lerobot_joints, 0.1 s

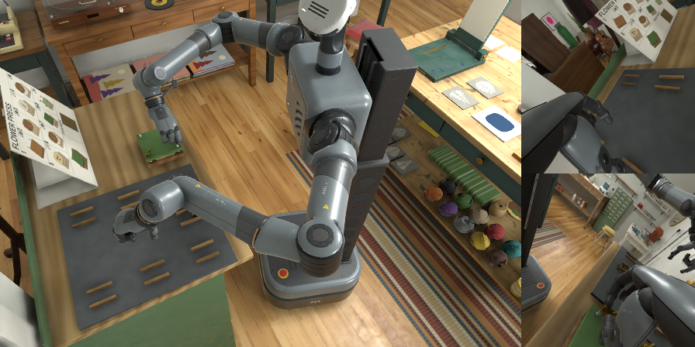R joints 58 62 -56 101 119 -72 -69, 515 -121 70, -2 8 -100, -35 93 8, 3, tips 17 31 107, 25 56 109, 6 45 64, -13 42 57. L joints 50 87 -51 117 71 -53 36, 598 281 152, -1 0 -100, -97 25 1, 37, tips 17 -10 123, 27 -82 125, 6 -44 75, -13 -41 67. Torso joints 649. Base. Camera 364 831 1046, -10 -62 -78, -99 15 0
{"right_j1.pos": 57.9, "right_j2.pos": 62.2, "right_j3.pos": -56.4, "right_j4.pos": 100.8, "right_j5.pos": 119.2, "right_j6.pos": -71.6, "right_j7.pos": -68.8, "right_grip.pos": 3, "right_thumb_x.pos": 16.6, "right_thumb_y.pos": 31.3, "right_thumb_z.pos": 107.4, "right_index_x.pos": 24.7, "right_index_y.pos": 55.8, "right_index_z.pos": 109.2, "right_middle_x.pos": 5.6, "right_middle_y.pos": 45.0, "right_middle_z.pos": 63.8, "right_ring_x.pos": -13.5, "right_ring_y.pos": 42.3, "right_ring_z.pos": 56.9, "left_j1.pos": 49.9, "left_j2.pos": 86.7, "left_j3.pos": -50.9, "left_j4.pos": 117.2, "left_j5.pos": 71.4, "left_j6.pos": -53.5, "left_j7.pos": 35.6, "left_grip.pos": 38, "left_thumb_x.pos": 16.5, "left_thumb_y.pos": -9.5, "left_thumb_z.pos": 123.5, "left_index_x.pos": 26.8, "left_index_y.pos": -82.4, "left_index_z.pos": 125.2, "left_middle_x.pos": 5.6, "left_middle_y.pos": -43.6, "left_middle_z.pos": 74.7, "left_ring_x.pos": -13.1, "left_ring_y.pos": -40.7, "left_ring_z.pos": 66.7, "t1.pos": 648.5, "forward.pos": 0.0, "left.pos": 0.0, "turn_left.pos": 0.0}

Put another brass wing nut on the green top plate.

{"right_j1.pos": 56.6, "right_j2.pos": 63.0, "right_j3.pos": -56.2, "right_j4.pos": 102.3, "right_j5.pos": 119.2, "right_j6.pos": -70.4, "right_j7.pos": -69.2, "right_grip.pos": 0, "right_thumb_x.pos": 18.1, "right_thumb_y.pos": 39.2, "right_thumb_z.pos": 104.1, "right_index_x.pos": 23.8, "right_index_y.pos": 48.2, "right_index_z.pos": 104.7, "right_middle_x.pos": 5.6, "right_middle_y.pos": 45.0, "right_middle_z.pos": 63.7, "right_ring_x.pos": -13.4, "right_ring_y.pos": 42.3, "right_ring_z.pos": 56.9, "left_j1.pos": 49.9, "left_j2.pos": 86.7, "left_j3.pos": -50.9, "left_j4.pos": 117.1, "left_j5.pos": 71.4, "left_j6.pos": -53.4, "left_j7.pos": 35.6, "left_grip.pos": 38, "left_thumb_x.pos": 16.8, "left_thumb_y.pos": -10.1, "left_thumb_z.pos": 124.0, "left_index_x.pos": 26.4, "left_index_y.pos": -82.6, "left_index_z.pos": 125.2, "left_middle_x.pos": 5.6, "left_middle_y.pos": -43.6, "left_middle_z.pos": 74.8, "left_ring_x.pos": -13.2, "left_ring_y.pos": -40.6, "left_ring_z.pos": 66.8, "t1.pos": 648.5, "forward.pos": 0.0, "left.pos": 0.0, "turn_left.pos": 0.0}
